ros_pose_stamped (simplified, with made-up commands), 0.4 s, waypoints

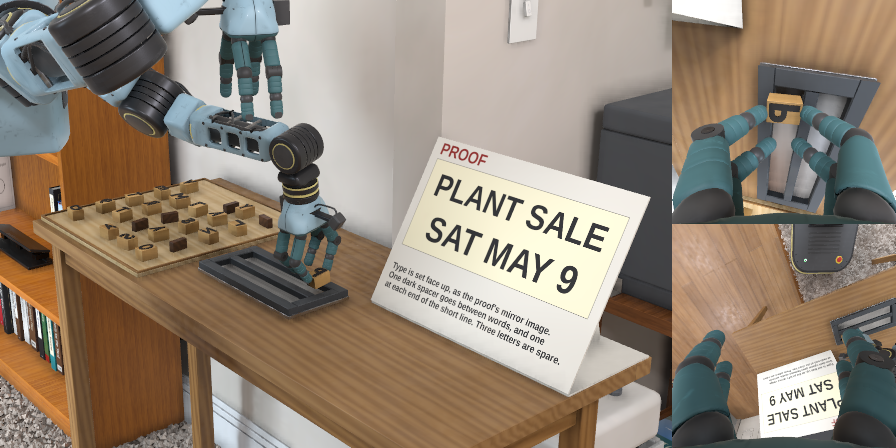R 343 -280 425, 0 0 -100, 0 100 0, 112, tips 19 -66 131, 19 66 131, -19 66 131, -19 -66 131. L 503 11 56, 12 12 -99, -87 -46 -16, 30, tips 19 23 131, 19 -23 131, -19 -16 129, -19 16 129. Base. Camera 47 -1586 736, 28 90 -34, 95 -30 0
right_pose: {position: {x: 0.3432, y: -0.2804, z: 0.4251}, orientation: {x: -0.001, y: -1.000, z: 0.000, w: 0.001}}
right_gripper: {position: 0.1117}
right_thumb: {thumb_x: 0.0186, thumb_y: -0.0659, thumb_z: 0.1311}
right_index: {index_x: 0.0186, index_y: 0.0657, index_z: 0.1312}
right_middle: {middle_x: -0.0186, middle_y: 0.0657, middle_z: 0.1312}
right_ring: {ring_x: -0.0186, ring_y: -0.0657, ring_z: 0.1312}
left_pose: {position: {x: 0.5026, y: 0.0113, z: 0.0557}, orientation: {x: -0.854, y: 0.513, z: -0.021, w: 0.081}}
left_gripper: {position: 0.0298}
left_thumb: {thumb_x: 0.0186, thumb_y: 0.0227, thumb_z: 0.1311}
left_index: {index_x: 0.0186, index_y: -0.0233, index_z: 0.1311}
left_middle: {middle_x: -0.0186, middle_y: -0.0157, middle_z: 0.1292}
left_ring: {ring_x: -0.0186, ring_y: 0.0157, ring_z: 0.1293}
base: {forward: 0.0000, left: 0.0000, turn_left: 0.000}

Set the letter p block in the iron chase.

right_pose: {position: {x: 0.3431, y: -0.2800, z: 0.4252}, orientation: {x: -0.001, y: -1.000, z: 0.000, w: 0.001}}
right_thumb: {thumb_x: 0.0186, thumb_y: -0.0658, thumb_z: 0.1312}
left_pose: {position: {x: 0.4997, y: 0.0091, z: 0.0417}, orientation: {x: -0.853, y: 0.518, z: -0.009, w: 0.065}}
left_gripper: {position: 0.0152}
left_thumb: {thumb_x: 0.0186, thumb_y: 0.0204, thumb_z: 0.1306}
left_index: {index_x: 0.0186, index_y: -0.0188, index_z: 0.1301}
left_middle: {middle_x: -0.0186, middle_y: -0.0199, middle_z: 0.1301}
left_ring: {ring_x: -0.0186, ring_y: 0.0198, ring_z: 0.1301}
